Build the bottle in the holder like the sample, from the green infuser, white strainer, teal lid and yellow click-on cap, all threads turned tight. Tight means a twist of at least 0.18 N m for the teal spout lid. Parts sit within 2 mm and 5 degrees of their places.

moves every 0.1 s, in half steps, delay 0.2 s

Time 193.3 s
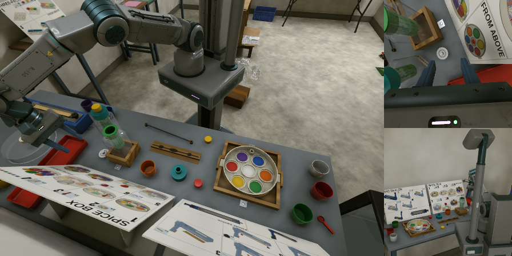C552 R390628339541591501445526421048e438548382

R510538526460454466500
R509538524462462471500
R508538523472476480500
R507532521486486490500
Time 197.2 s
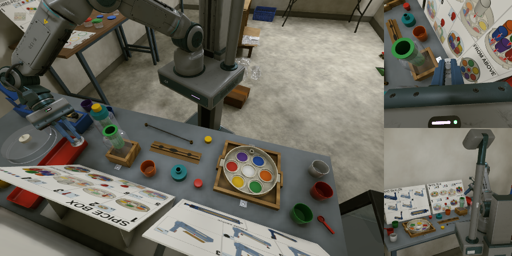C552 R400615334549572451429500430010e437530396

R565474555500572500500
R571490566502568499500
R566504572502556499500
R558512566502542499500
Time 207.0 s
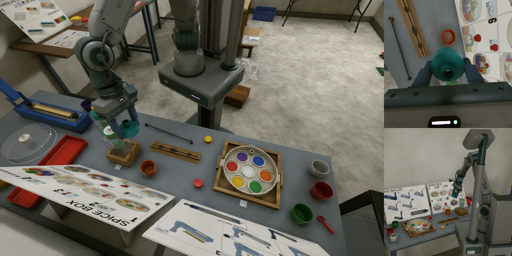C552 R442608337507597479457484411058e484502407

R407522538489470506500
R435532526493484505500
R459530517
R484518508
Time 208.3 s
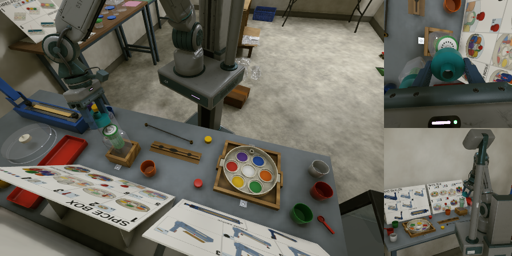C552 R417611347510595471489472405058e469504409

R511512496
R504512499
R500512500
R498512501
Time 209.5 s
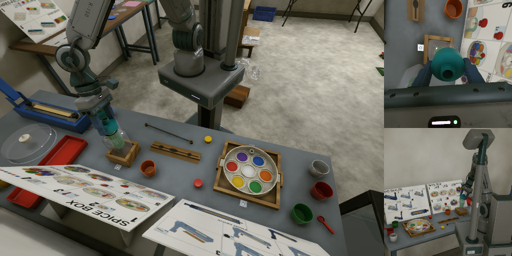C552 R423616345510595471489472405058e469505407

R501504497522500507500
R502506499527500509500
R501506497525500510500
R501506497522500509500e535522455
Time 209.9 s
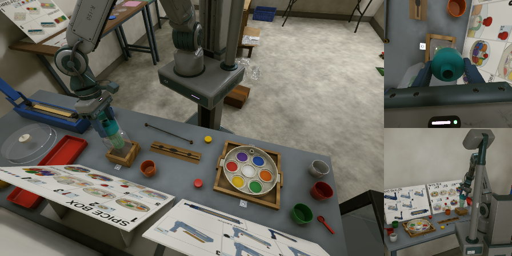C552 R423617344507598480490480402058e472506403

R500506500522500507500
R502508499515500505500e531520463
R499508503508500504500e521514475
R499508504e515510484
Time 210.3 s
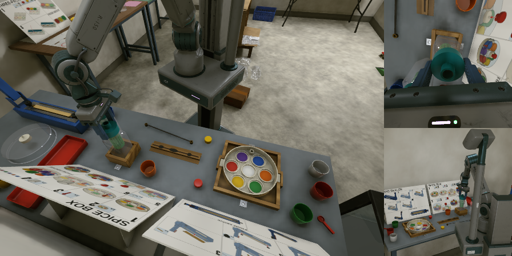C552 R423618344501600496491496401058e478510394

R499508503e509508488
R501506502e504506492
Re499504496
hold
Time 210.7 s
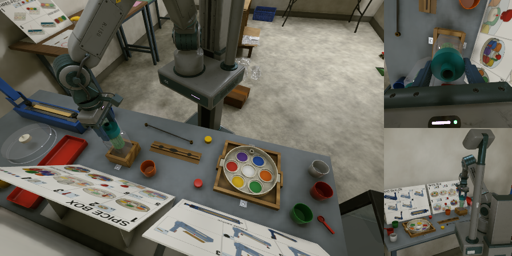C552 R423620344500600500491500400058e481513391

hold
R501506502502530499500e518514481
R500506500502562499500
R502506499502590499500
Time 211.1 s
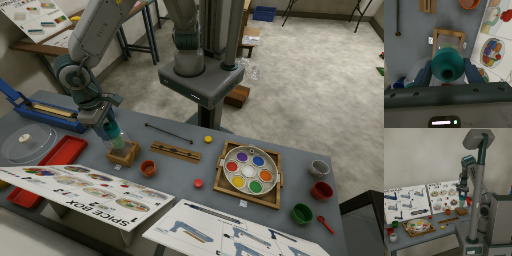C552 R423620344500600499491499400058e482513391

R500506500499606498500e530522472
R500506500499616498500
R500506500500618500500
R500506500500618500500
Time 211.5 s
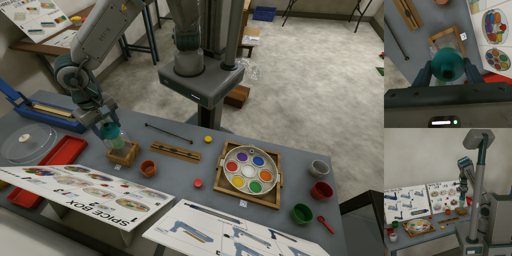C552 R423620345500600500440500420058e487516386

R499506498500618500500
R499506498500618500500
R499506498500618500500e531536469
R497506499498618501500
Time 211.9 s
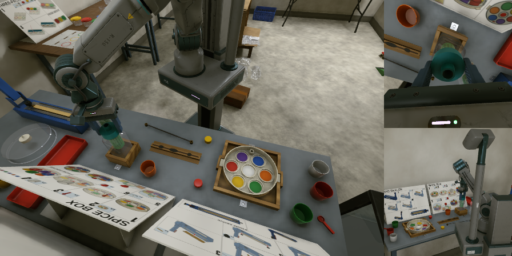C552 R423620345500600500401500487058e494521380

R497506499498618501500
R497506499498620501500
R497506497500620500500
R497506497500618500500
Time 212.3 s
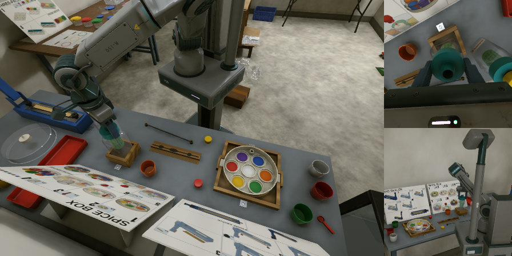C552 R423620345500600500422500563058e499528375

R497506499500618500500
R497506499498618501500
R496504499500618500500
R496504499500618500500
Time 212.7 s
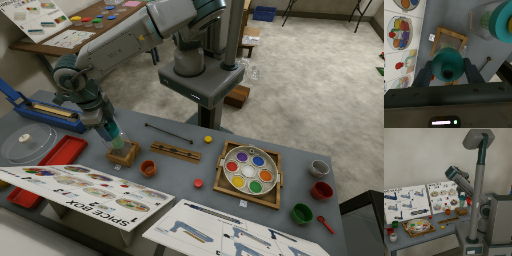C552 R423620345501600501492499600058e504535371

R496504499500618500500e518544479
R498504501501618502500
R498504501501618502500
R498504501500620500500
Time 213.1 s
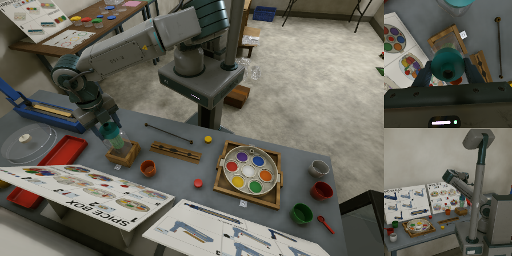C552 R423620345501600500567499575058e507542367

R496504501500620500500e509540484
R498504501500618500500
R498504501500618500500
R498504501500618500500e504536488
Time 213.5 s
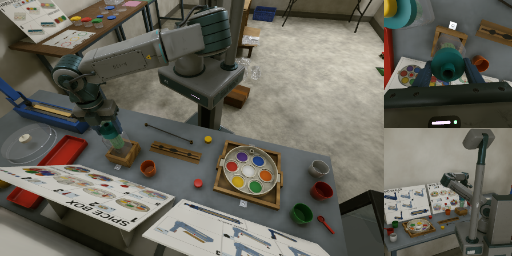C552 R423620345500600500600500493058e509549364

R498502501499616498500e505552483
R498502501499602498500
R498502501500582500500
R498502501498548501500
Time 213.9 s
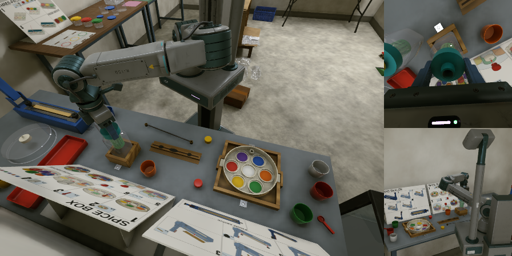C552 R423621345500600500564500423058e510557361

R498502501498520501500
hold
hold
R499502498498500501517
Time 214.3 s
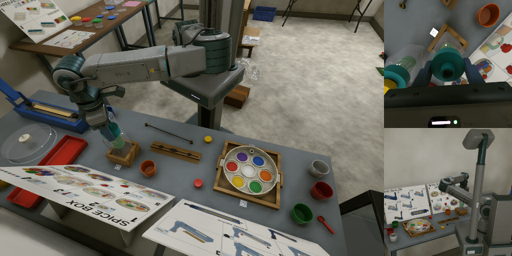C552 R423621345500600500539500408058e511561360

hold
hold
hold
R501500502500494500500e499506498
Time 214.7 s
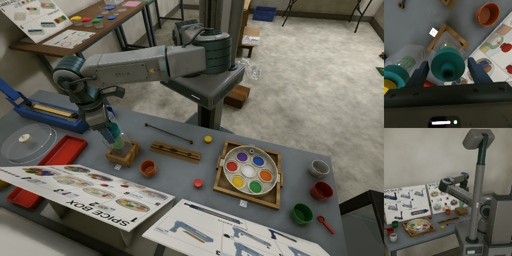C552 R423621344500600500539500408075e511561360

R500498500500472500500
R500498500500444500500
R500498500500416500500
R499500503501396502500e498476507
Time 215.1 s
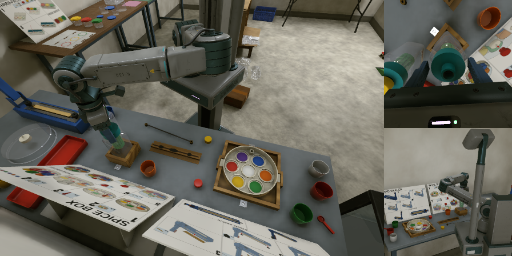C552 R423621345500600500545500411075e511561360

R498498501499388503500
R500498500499388503500
R500498500501388502500e495472510
R500500500501388502500
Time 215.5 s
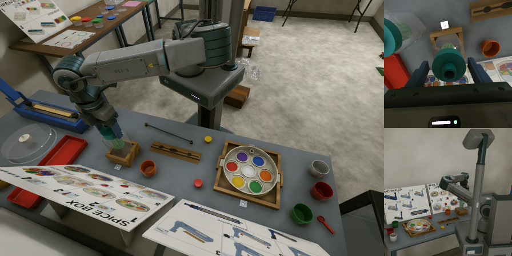C552 R423621345500600500594500467075e510556362

R500500500501386502500
R501498502500386500500e491468512
R501500502500388500500
R500500500501388502500
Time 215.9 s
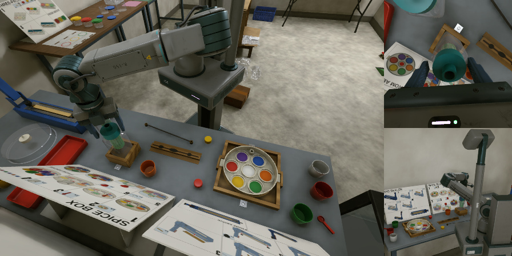C552 R423621344500600500594500533075e509549364

R500500500499388503500
R501498502498388501500e489466517
R500500500500388500500
R498500501501386502500
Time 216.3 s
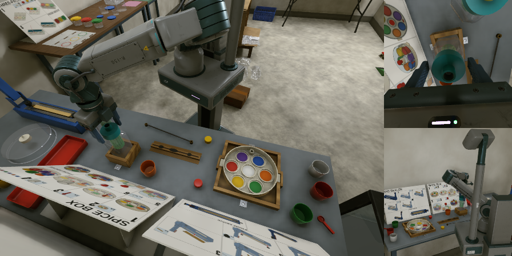C552 R423621345500600500534500594075e507542367

R498500501499386503500
R501498502498388501500
R500500500500388500500
R500500500501388502500e480468520
